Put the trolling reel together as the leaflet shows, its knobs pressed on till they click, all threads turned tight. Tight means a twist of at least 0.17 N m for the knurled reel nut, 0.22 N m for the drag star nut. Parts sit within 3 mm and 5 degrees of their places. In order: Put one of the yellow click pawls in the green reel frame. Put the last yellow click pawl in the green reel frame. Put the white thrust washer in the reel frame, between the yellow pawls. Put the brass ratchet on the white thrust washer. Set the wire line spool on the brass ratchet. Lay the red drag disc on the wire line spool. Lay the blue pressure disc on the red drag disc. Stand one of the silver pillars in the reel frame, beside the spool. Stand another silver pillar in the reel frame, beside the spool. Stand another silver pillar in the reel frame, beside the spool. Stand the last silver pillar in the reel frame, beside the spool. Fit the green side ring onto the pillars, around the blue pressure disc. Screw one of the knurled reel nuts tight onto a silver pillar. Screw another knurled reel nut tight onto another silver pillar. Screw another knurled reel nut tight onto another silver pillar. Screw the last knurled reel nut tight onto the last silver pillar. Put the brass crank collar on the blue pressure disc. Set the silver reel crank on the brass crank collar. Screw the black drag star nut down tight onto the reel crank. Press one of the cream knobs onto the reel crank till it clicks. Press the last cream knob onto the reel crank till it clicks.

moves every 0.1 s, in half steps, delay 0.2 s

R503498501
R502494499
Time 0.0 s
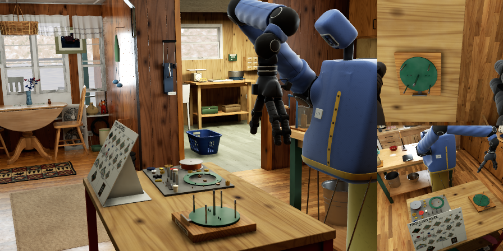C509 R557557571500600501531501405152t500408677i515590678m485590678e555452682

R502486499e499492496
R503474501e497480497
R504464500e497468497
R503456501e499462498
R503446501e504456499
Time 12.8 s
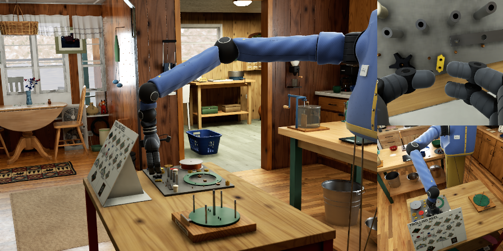C509 R460623700511599500499500400013t500482658i515517660m485517660e544491740

R501534497i500499500m500499500
R504522499
R502504499501500502500
hold
hold
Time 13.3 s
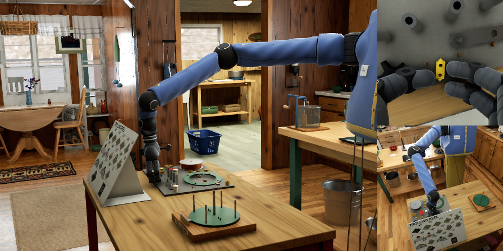C509 R460632700511599499498500400012t500482659i515517660m485517660e543496738

R504500499
R504502499
hold
R502500499
Rt500499500m500501500
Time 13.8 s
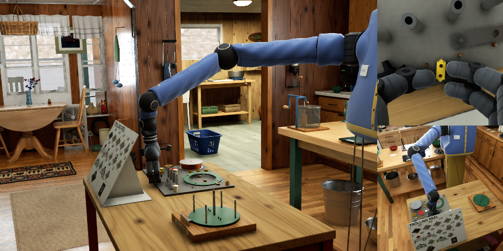C509 R460632700510599500498500400012t500482659i515517660m485517660e543497738

hold
Rm500501501
R504496499
R504494499t500503501i500496500m500497501
R504494499t500505501i500495500m500496501
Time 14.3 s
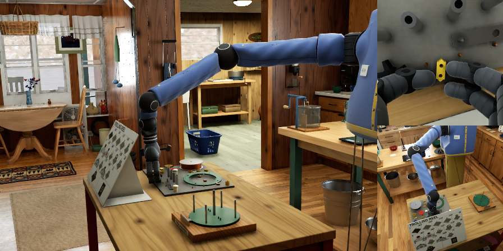C509 R460632700510599500498500400012t500482658i515517660m485517659e543497738

Rt500505500i500495500m500495500
Rt500505500i500495500m500495500
Rt500499500i500499500m500495500
Rt500499499m500495500
Rt500501498i500497498m500500499
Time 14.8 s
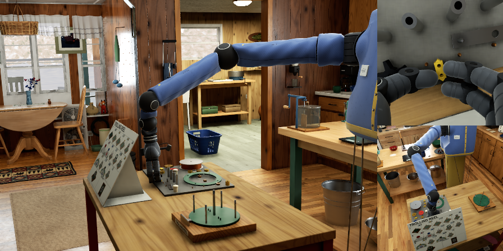C509 R460632700510599500498500400004t500486660i515513661m485511660e543496738

Rt500504498i500496498m500500499
Rt500504498m500500499
Rt500505498m500499499
Ri500495498
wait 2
R504488499e496494489
R503476497e497490491
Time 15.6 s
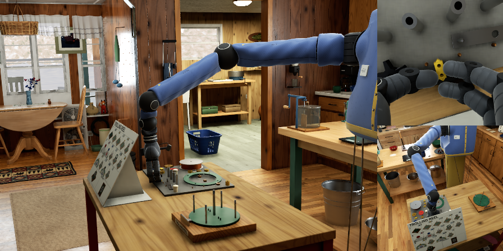C509 R460632700510599500498500400002t500486659i515513661m485508659e543496738

R507458489500502500500e499484496
R515450477500506500500
R530454442500516500500
R547464408497526499500
R557472389497532499500
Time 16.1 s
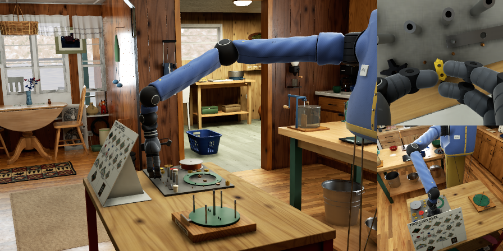C509 R462623697510600499494500400002t500486659i515513661m485508659e544490741

R557472385497534499500e497506491
R559472382497534497500e492506484
R557470383495532498500e492508484
R557472385495532498500
R559472384497532497500
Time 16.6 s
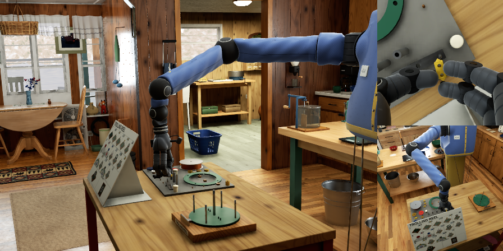C509 R476616667509599494465498406002t500486659i515513661m485508659e544490740

R559472382497534497500
R559472382494534496500
R557472385494532496500
R557470385496532495500e484502451
R557472383496532495500e482500445
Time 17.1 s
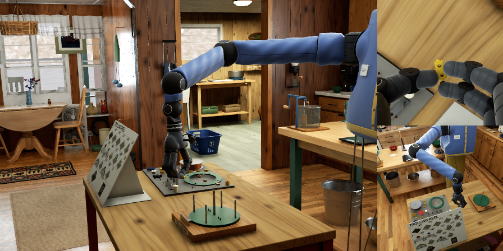C509 R490610636508599488438496421002t500486659i515513661m485508659e541494732

R559472382496532495500e484510444
R559472384496534495500
R557470385496534495500e485482435
R557472385493532494500
R557472385493532494500
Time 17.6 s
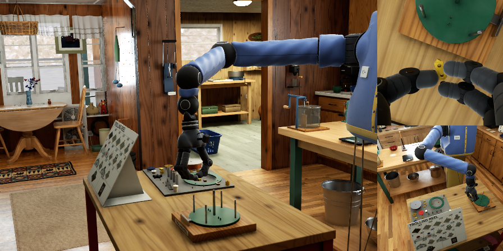C509 R505603605507598483417497444002t500486659i515513661m485508659e537493717

R559478389495532493500
R551476396496528495500e491506431
R538498424496520495500e493510447
R523520457497512497500
R512522485
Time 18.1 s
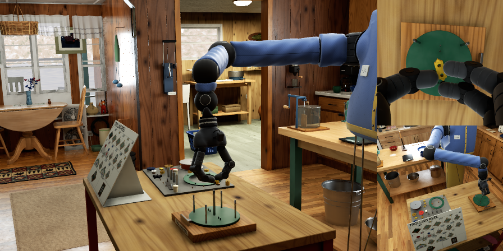C509 R519597576507597478405499468002t500486659i515513661m485508659e535494699

hold
hold
hold
hold
hold
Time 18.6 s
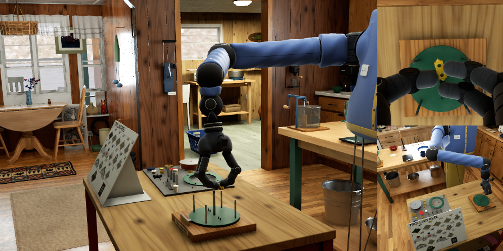C509 R520600573507597476404500472002t500486659i515513661m485508659e535497698

R501500497
hold
R502500499
Rt500503498i500494496
hold
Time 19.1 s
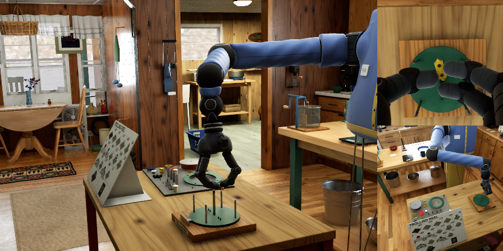C509 R520601573507597476404500472002t500486659i515513661m485508659e535497698

hold
R500518496
R498538494
R499560496
R499566498e502536493
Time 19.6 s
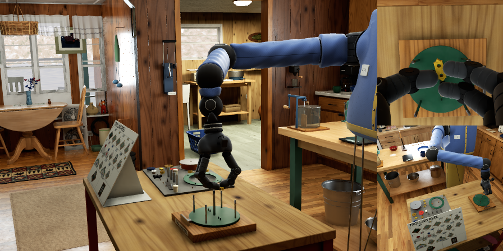C509 R520604573507597476404500472002t500486659i515513661m485508659e535500697

R501560504e502536493
R502546506e503530501
R501536504
R501532502501502502500
R500516500
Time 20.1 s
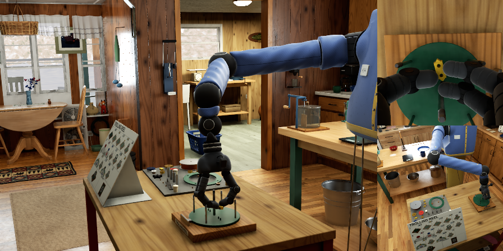C509 R520619574507597477404500472002t500486659i515513661m485508659e535508697

hold
hold
hold
hold
R504498499499502498500
R504498499499504498500
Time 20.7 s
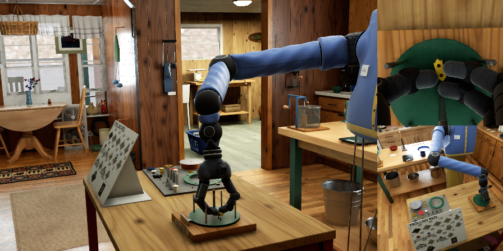C509 R519622574506597477404500472002t500486659i515513661m485508659e536510697

R502498499499506498500
R502498499499508496500
R502498499499508496500
R502498499500506496500
R504500499501506497500i500495497
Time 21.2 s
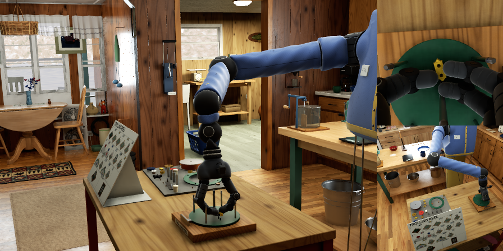C509 R519622574508597475403502477002t500486659i515513661m485509659e536511698

R504500499499506498500t500502499i500495498
R504498499499506498500
R502498499499506496500
R502498499499506496500
R502498499499506498500
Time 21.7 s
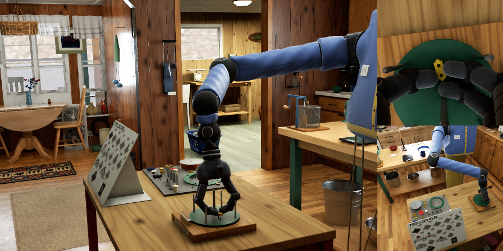C509 R520622574509596475402505482003t500486659i515513661m485509659e536513698

R502498499501508497500t500503498
R504498499500508496500i500495497
R504498499499506496500t500504498
R503498501499506498500
R503498501499506498500
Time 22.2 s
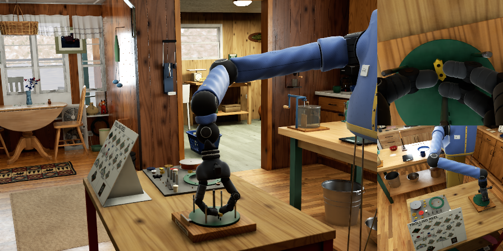C509 R520623574511596474401508488003t500486659i515513661m485509659e536514699

R503498501499506496500
hold
hold
R504498499503496501500
R504498499504492500500
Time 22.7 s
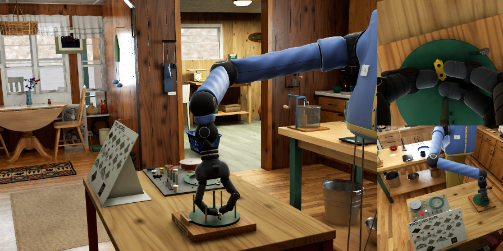C509 R520622574512595472401510492002t500486659i515513661m485509659e537515700

R504500499504494500500
R502502499
R502502499
R502502499
R502502499
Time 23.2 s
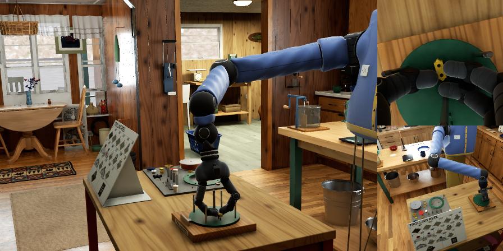C509 R520623574513596475401510488002t500486659i515513661m485509659e536514697

R502502499
R502502499
R502502499
R502502499
R502502499
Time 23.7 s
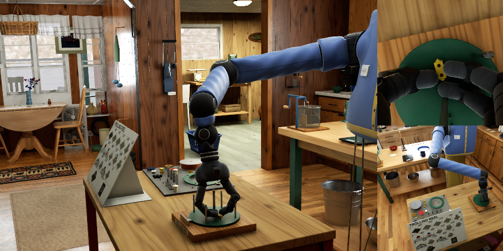C509 R520624574513596475401510488002t500486659i515513661m485508658e536515697

R502502499
Re499498498
hold
hold
Rt500503498i500496498
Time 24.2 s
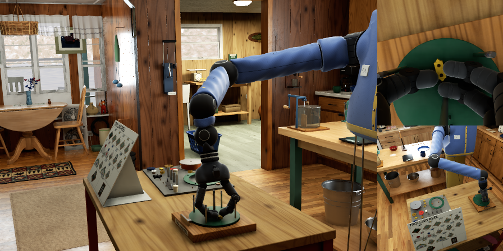C509 R520625574513596475401510488002t500486659i515513661m485508658e536514697

Rt500501499i500498499
Rt500499500i500501500m500501500
Rt500498500i500502500m500503500
Rt500496500i500504500m500504500
Rt500495500i500505500m500505500
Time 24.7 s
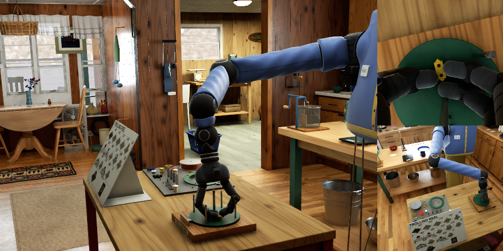C509 R520625574513596475401510488003t500485659i515513661m485508658e536514697

Rm500505501
Rt500496500i500502500m500505501
Rm500504501
Rm500504501
R504494499t500498501
